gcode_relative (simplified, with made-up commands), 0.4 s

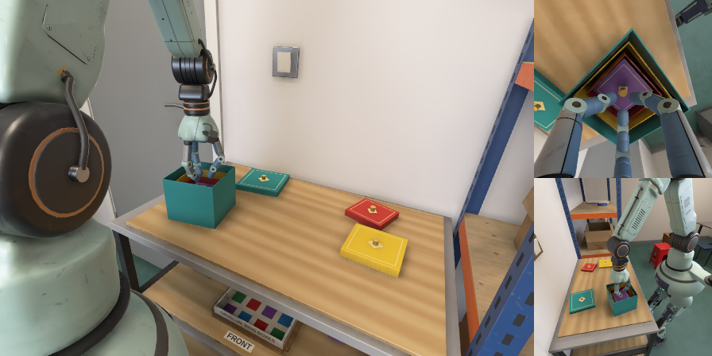R 392 65 120, -3 -2 -100, -35 94 -1, 22, tips 0 -19 147, 17 10 147, -16 9 146. Base. Camera -174 -293 417, 86 28 -43, 32 -95 3

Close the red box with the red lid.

G91 G1 X0.5 Y-0.3 Z35.4 A0.0 B0.0 C0.0 S22.3
